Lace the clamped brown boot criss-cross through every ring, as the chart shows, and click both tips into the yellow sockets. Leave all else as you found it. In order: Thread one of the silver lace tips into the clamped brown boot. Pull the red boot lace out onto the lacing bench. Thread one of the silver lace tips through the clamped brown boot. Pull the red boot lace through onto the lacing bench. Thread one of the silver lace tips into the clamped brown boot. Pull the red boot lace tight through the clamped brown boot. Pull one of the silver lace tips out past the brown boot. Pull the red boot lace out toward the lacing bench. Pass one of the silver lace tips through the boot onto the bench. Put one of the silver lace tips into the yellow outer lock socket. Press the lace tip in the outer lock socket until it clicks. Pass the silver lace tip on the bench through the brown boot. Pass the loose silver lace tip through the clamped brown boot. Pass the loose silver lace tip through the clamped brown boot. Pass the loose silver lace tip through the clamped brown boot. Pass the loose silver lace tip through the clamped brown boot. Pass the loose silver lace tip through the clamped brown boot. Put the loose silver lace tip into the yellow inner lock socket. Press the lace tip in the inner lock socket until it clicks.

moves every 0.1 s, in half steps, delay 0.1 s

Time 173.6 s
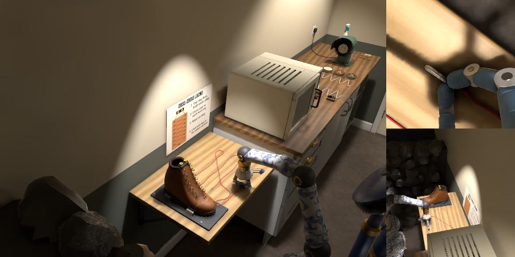C533 R579809592512598518448521418055t500411639i509500631m491499631e624730522

hold
hold
R500490500
R500478500
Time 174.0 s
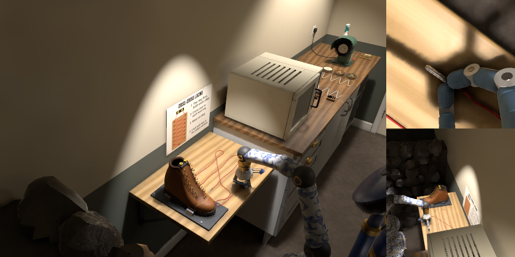C533 R579809592512598517448521418060t500403635i509500631m491499632e624730522

R500462500
R500446500
R500426500
R498412499500502500500
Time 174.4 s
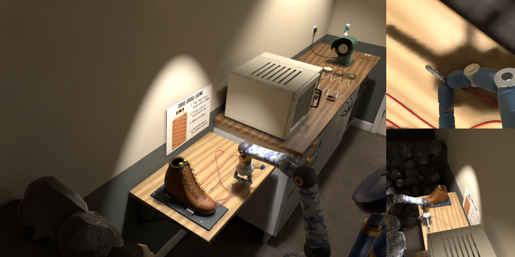C533 R579799592511598518447521418060t500403635i509500631m491499632e625729521

R495408495501512504500
R489414490502524510500
R482428484504540518500
R474446475503554524500
